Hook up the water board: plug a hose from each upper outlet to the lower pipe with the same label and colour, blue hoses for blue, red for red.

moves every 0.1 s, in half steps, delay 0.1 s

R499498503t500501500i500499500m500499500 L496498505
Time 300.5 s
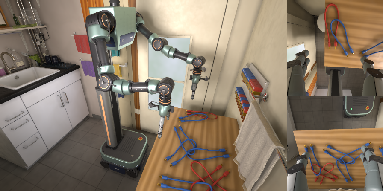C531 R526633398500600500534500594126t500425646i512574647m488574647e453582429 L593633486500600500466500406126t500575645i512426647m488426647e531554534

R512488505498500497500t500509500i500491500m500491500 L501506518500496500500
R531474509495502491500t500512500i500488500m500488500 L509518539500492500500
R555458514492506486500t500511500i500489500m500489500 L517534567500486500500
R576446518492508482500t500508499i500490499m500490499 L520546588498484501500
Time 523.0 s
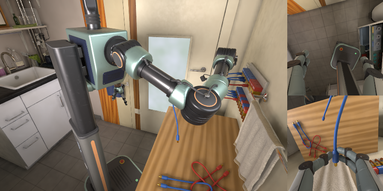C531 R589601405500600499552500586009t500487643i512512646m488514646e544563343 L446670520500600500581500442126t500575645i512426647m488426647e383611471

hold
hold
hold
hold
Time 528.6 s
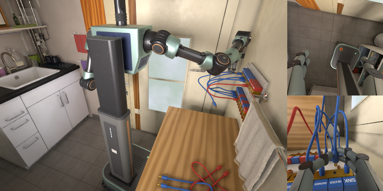C531 R658596493503600508534492594009t500487643i512512646m488514646e599562438 L441670557500600500597500475126t500575645i512426647m488426647e400611489

R514514489
hold
R496498498
hold
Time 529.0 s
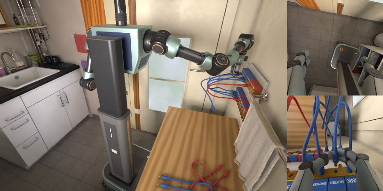C531 R661599492503600507533493594009t500487643i512512646m488514646e599564441 L441670557500600500597500475126t500575645i512426647m488426647e400611489

hold
R497496499
hold
hold
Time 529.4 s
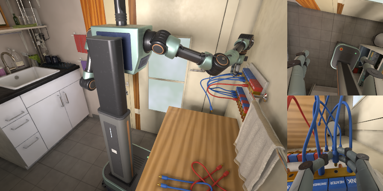C531 R661600492503600507533493594009t500487643i512512646m488514646e599564440 L441670557500600500597500475126t500575645i512426647m488426647e400611489

hold
hold
hold
hold
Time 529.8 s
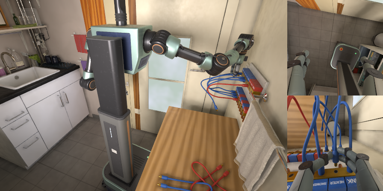C531 R661600492503600507533493594009t500487643i512512646m488514646e599564440 L441670557500600500597500475126t500575645i512426647m488426647e400611489

hold
hold
hold
hold
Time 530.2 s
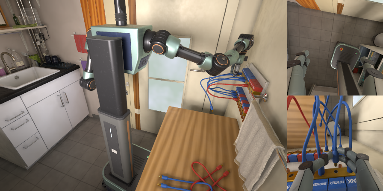C531 R661600492503600507533493594009t500487643i512512646m488514646e599564440 L441670557500600500597500475126t500575645i512426647m488426647e400611489

hold
hold
R502496496499500498500
R510496494
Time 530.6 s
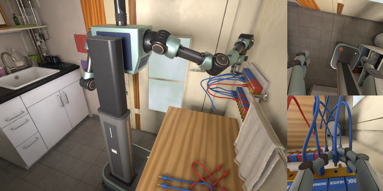C531 R661599491504600506533493594009t500487643i512512646m488514646e599564441 L441670557500600500597500475126t500575645i512426647m488426647e400611489

R514494492499498498500
R514496492
R514496492499500498500
R512496493
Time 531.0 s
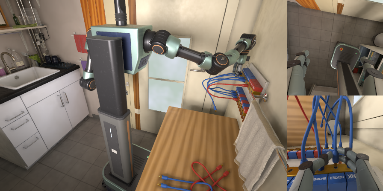C531 R665599490504600506533493594009t500487643i512512646m488514646e600564442 L441670557500600500597500475126t500575645i512426647m488426647e400611489

R512496493
R514496492499500498500
R518496492500500496500
R523498488499500494500
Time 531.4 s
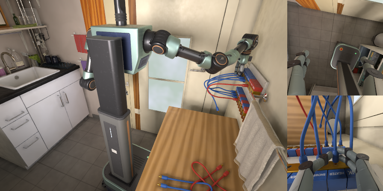C531 R668599489505600505533493594009t500487643i512512646m488514646e600563445 L441671557500600500597500475126t500575645i512426647m488426647e400611489

R525498487499500494500
R527496486
R531498486499502494500
R530500487
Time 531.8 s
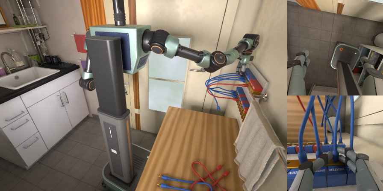C531 R670599488506600505532493594010t500487644i512512646m488514646e600563447 L440671557500600500597500475126t500575645i512426647m488426647e400611489

hold
hold
R516498493499502498500
R504498495500502500500
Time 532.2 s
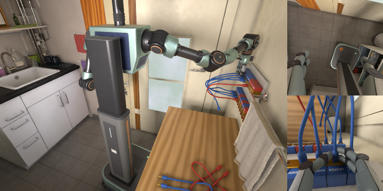C531 R670599488507600505532493594009t500487644i512512646m488514646e600563448 L440671557501600500597499475126t500575645i512426647m488426647e400611489

R496496498501500502500
R493496500502500503500
R492496498
hold
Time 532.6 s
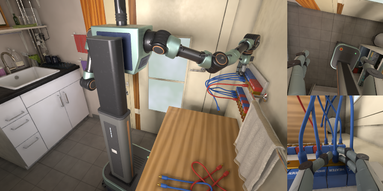C531 R670599488505600505533493594009t500487643i512512646m488514646e601563446 L442670557500600500597500475126t500575645i512426647m488426647e400611489

R493496500
hold
hold
hold
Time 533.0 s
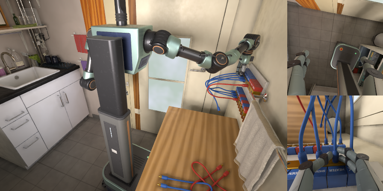C531 R669599488505600505533493594009t500487643i512512646m488514646e600563446 L442670557500600500597500475126t500575645i512426647m488426647e400611489

hold
hold
hold
hold
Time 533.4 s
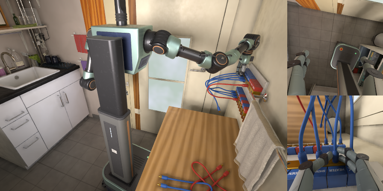C531 R669599488505600505533493594009t500487643i512512646m488514646e600563446 L441670557500600500597500475126t500575645i512426647m488426647e400611489

hold
hold
hold
hold
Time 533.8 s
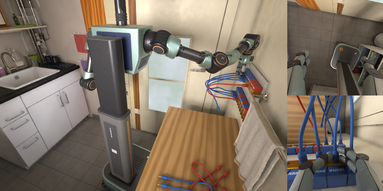C531 R669599488505600505533493594009t500487643i512512646m488514646e600563446 L441670557500600500597500475126t500575645i512426647m488426647e400611489

hold
hold
hold
hold
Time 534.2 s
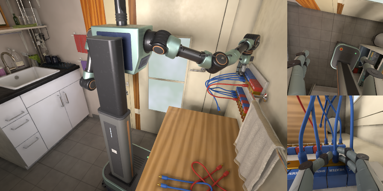C531 R669599488505600505533493594009t500487643i512512646m488514646e600563446 L441670557500600500597500475126t500575645i512426647m488426647e400611489

hold
hold
hold
hold
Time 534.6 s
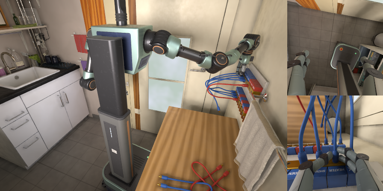C531 R669599488505600505533493594009t500487643i512512646m488514646e600563446 L441670557500600500597500475126t500575645i512426647m488426647e400611489

hold
hold
hold
hold
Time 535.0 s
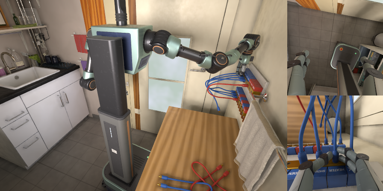C531 R669599488505600505533493594009t500487643i512512646m488514646e600563446 L441670557500600500597500475126t500575645i512426647m488426647e400611489

hold
hold
hold
hold
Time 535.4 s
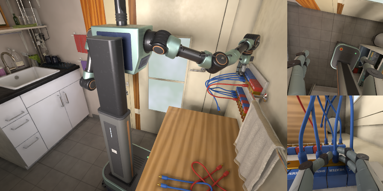C531 R669599488505600505533493594009t500487643i512512646m488514646e600563446 L441670557500600500597500475126t500575645i512426647m488426647e400611489

hold
hold
hold
hold
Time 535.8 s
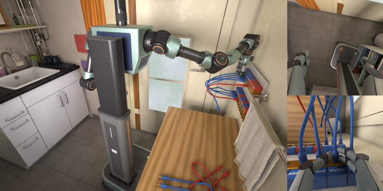C531 R669599488505600505533493594009t500487643i512512646m488514646e600563446 L441670557500600500597500475126t500575645i512426647m488426647e400611489

hold
R495496499t500531481i500474486
R497496499t500523487i500481491m500481491
Rt500504497i500498497m500497497
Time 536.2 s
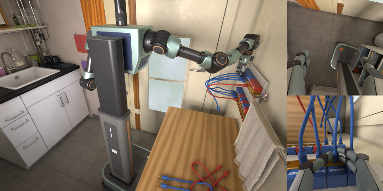C531 R669599488505600505533493594009t500487644i512512646m488514646e600563446 L441670557500600500597500475126t500575645i512426647m488426647e400611489

R497496499t500489501i500511500m500509500
Rt500486502i500514501m500512501
Rt500485502i500515501m500512501
R496494498t500492502i500507501m500507501
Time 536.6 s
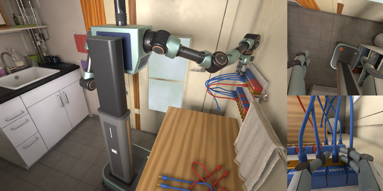C531 R670599488505600506533493594026t500479644i512522646m488521646e600563447 L441670557500600500597500475126t500575645i512426647m488426647e400611489

R495492496t500492502i500502500
R495484496t500492501m500506501
R494474494t500492501i500499500m500505501
R492464495t500493501m500502500
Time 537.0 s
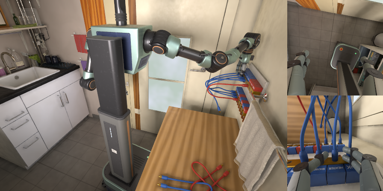C531 R669597489505600505533493594036t500474645i512527646m488527646e601562447 L441670557500600500597500475126t500575645i512426647m488426647e400611488

R489460502m500499500
R481468527500494493500t500500501
R475482556498488485500t500504500
R484500591495476473500m500499500
